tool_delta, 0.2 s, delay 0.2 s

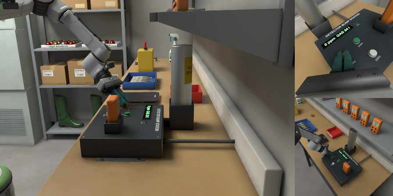R -103 334 1062, 62 63 -47, -61 0 -79, 9. Camera 434, -1 29 96, 100 3 0

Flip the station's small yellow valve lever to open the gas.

R499499499496498504511
